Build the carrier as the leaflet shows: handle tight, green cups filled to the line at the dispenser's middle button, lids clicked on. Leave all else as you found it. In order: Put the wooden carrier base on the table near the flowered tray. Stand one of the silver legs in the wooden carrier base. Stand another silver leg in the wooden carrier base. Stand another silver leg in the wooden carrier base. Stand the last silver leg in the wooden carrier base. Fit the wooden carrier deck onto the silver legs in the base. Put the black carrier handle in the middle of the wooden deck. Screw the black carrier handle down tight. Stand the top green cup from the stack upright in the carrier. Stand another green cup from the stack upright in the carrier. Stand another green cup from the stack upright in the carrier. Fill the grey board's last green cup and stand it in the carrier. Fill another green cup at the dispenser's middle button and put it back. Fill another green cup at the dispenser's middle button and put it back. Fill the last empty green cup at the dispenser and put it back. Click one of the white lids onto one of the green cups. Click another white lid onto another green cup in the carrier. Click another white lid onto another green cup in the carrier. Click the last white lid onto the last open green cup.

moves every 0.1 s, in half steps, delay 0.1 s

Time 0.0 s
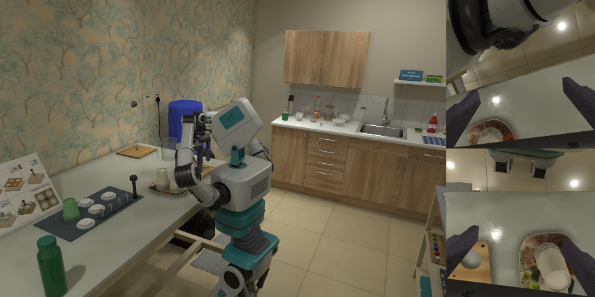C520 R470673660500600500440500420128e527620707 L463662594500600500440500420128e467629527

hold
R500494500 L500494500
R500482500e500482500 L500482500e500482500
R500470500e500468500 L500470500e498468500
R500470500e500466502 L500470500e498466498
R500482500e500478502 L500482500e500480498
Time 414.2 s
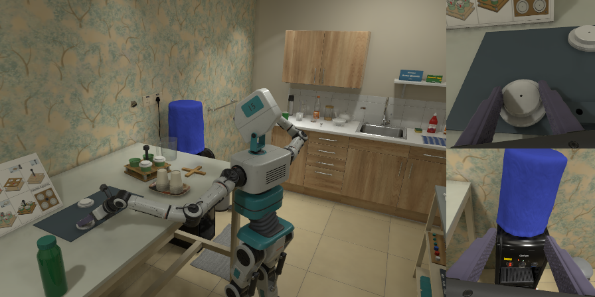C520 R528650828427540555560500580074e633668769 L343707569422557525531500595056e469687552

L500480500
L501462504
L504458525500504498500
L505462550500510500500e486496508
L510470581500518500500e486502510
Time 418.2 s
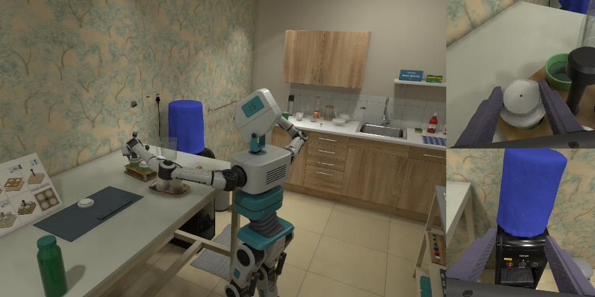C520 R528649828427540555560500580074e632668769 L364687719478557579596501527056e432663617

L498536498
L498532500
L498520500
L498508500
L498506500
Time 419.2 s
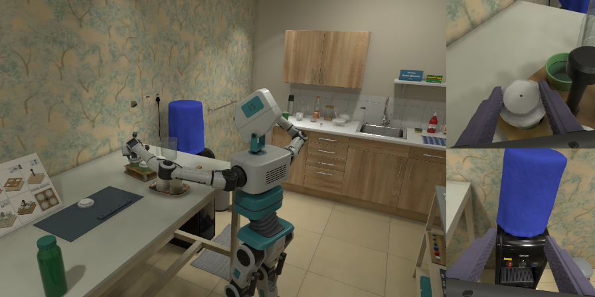C520 R528650828427540555560500580074e632668769 L363687720478558578596501527056e432664617

hold
hold
hold
hold
hold
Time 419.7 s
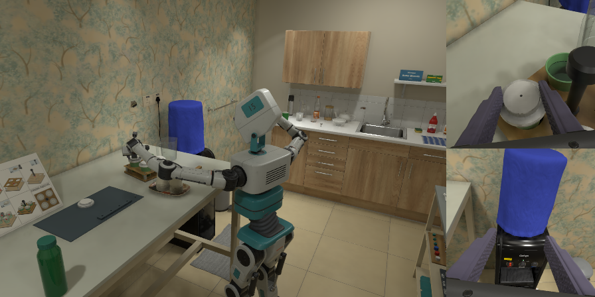C520 R528649828427540555560500580074e632668769 L363687720478558578596501527056e432664617

hold
hold
hold
hold
hold
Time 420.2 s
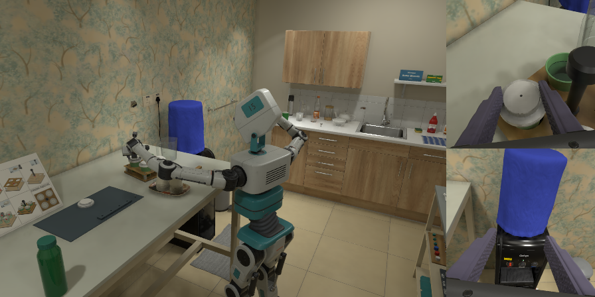C520 R528650828427540555560500580074e632668769 L363687720478558578596501527056e432664617

hold
hold
hold
hold
hold
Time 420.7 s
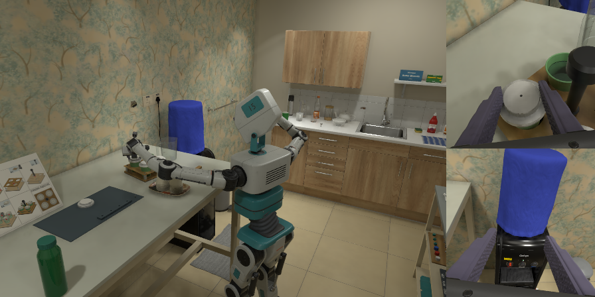C520 R528650828427540555560500580074e632668769 L363687720478558578596501527056e432664617

hold
L498504498498500500512
hold
hold
hold
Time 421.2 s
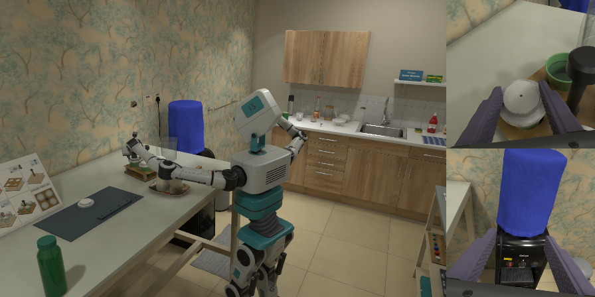C520 R528650828427540555560500580074e632668769 L363687719478558578596501527063e432663617

L500500500
L497476495
L494452489
L489450472502496500500
L485466450502494500503
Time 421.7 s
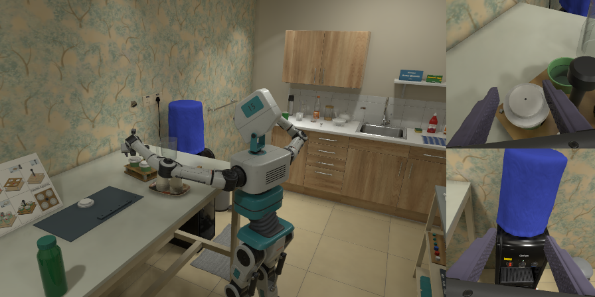C520 R528650828427540555560500580074e632668769 L362681718478559578596501527068e433661618

L476492422500488500500
L471510403500484500500
L468520395500482500500e511512417
L469522393500482500500e517512420
L471522393500484500500
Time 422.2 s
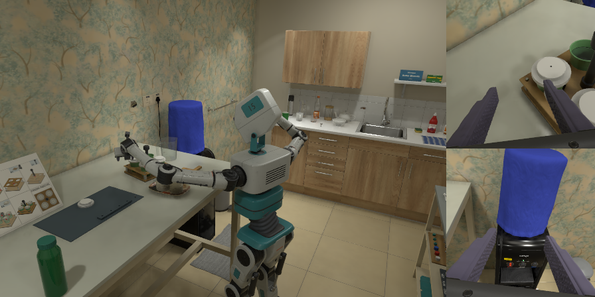C520 R528649828427540555560500580074e632668769 L355681694467558574592501540071e434662602

L469522393500484500500
L469522393500482500503
L469522393500482500500
L469520393500482500500
L470522395500482500500
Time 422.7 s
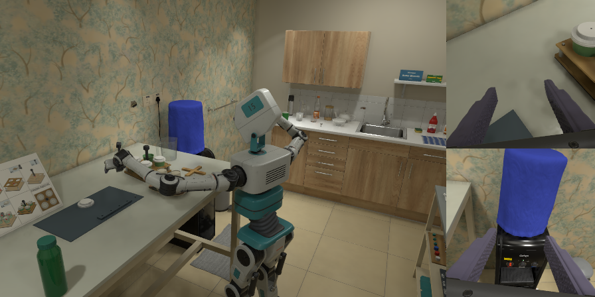C520 R528650828427540555560500580074e632668769 L346687664455558568584501555074e439667584

L471522393500482500500
L469522393500482500500
L469522393500482500500
L469520393500482500500
L469520391500482500500
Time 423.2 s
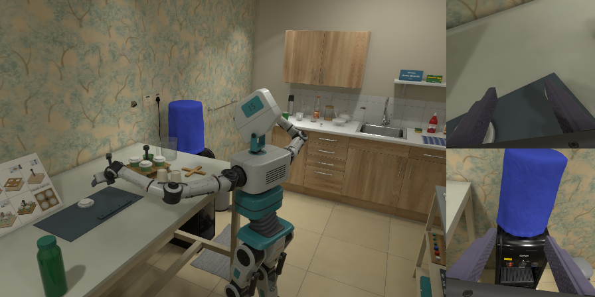C520 R528650828427540555560500580074e633668769 L338693635444557560573501568074e445672574

L470522395498482500500
L474520408498484500500
L480514429500488500500
L489508459
hold
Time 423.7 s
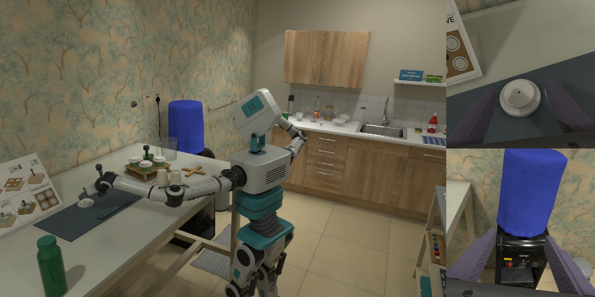C520 R528650828427540555560500580074e632668769 L331698611437557552564500577074e447674570

hold
hold
L483518513500498500500
L469536527500498500494
L466544528
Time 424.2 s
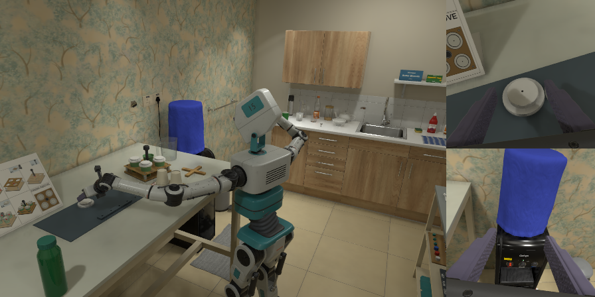C520 R528649828427540555560500580074e632668769 L329700612436557551563500578074e446674572

L474542520
L486524508
L498508502
hold
L500500500500500500460
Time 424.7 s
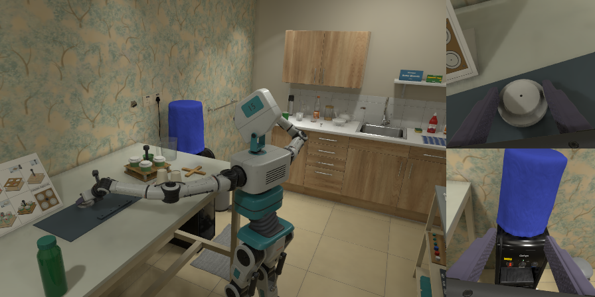C520 R528650828427540555560500580074e632668769 L324707616436557551563500578068e442674578

L498500500500500500460
L498502500500500500490
L500502500500500500490
L500502500500500500490
hold
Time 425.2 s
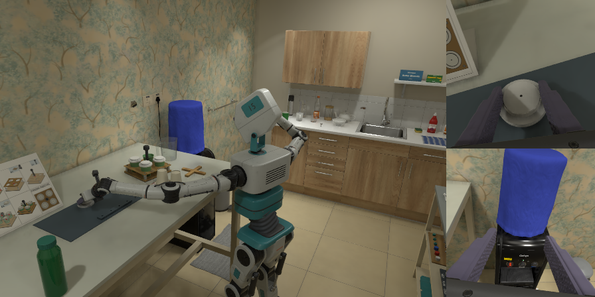C520 R528650828427540555560500580074e632668769 L324707616436557552563500578055e442674578

hold
hold
hold
hold
L500482500
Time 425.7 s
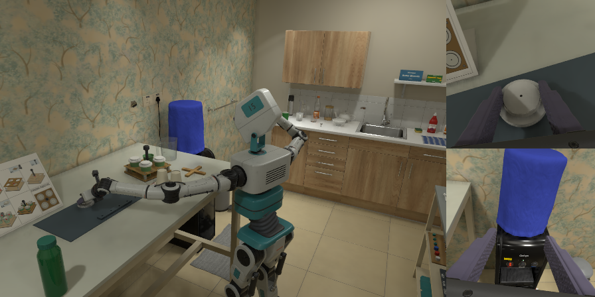C520 R528650828427540555560500580074e632668769 L324707616436557552563500578055e442674578

L501462504
L511452518500498500500
L522452535500496500500
L537456555500494500500
L550460574500494500500
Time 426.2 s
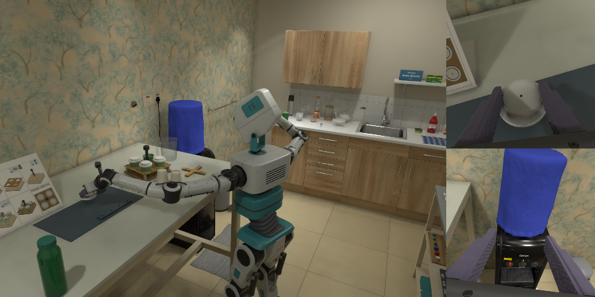C520 R528650828427540555560500580074e632668769 L328697621435557550561500579055e444672576

L554460583500492500500
L556460583502492498500
L556460583502494498500
L556462583500494498500
L556462583500492500500
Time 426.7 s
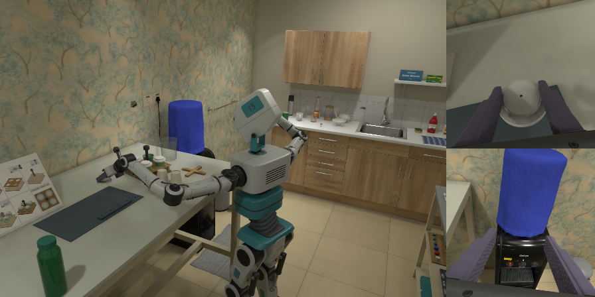C520 R528650828427540555560500580074e632668769 L343686643432557545555500583055e447673571

L554462583500492500500
L554460583500494498500
L554462583500494498500e478468541
L554462583500492500500
L556460581500492500500
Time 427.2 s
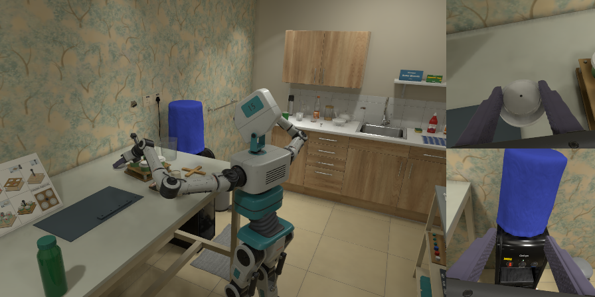C520 R528650828427540555560499580074e632668769 L358675666429558540549500587055e442668579

L556462583500492500500
L554462583500492500500
L554462583500494500500
L556460581500494500500
L556462581500492500500e496450580
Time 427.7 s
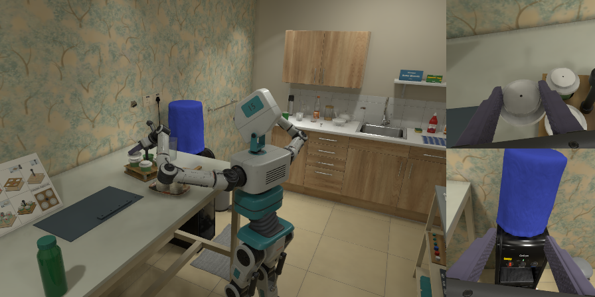C520 R528650828427540555560499580074e632668769 L373665688426557535543500591055e436658596

L554464585500492500500
L549468590500494500500
L542476595
L535486600
L528494603
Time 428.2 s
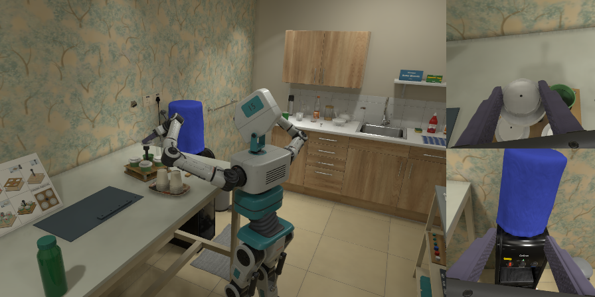C520 R528650828427540555560499580074e632668769 L387656713424558530537501593055e437646620

L519504605
L513514606
L513526598502496502500
L516544580502488502500
L519566538502470502500
